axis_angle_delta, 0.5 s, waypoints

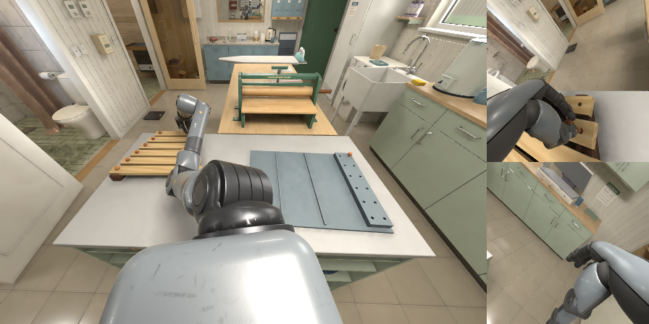R 585 -68 337, 0 0 -100, 100 0 0, 96, tips 17 -13 122, 29 106 123, 6 107 125, -18 107 121. L -139 835 96, 1 0 -100, 58 -82 1, 7, tips 18 -35 122, 24 -56 124, 6 -60 125, -14 -43 56. Base. Head 83 45. Camera 60 81 586, 9 71 -70, 99 -12 0

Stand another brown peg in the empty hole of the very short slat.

right position: 0.0 0.0 0.0; thumb: 0.0 0.0 0.0; index: 0.0 0.0 0.0
left position: 0.0 0.0 -1.3; gripper: 0.0; thumb: 0.1 -1.5 -0.5; index: 0.0 0.5 -0.2; middle: 0.0 1.2 -0.6; ring: 0.0 0.1 0.1
base: 0.0 0.0 0.0
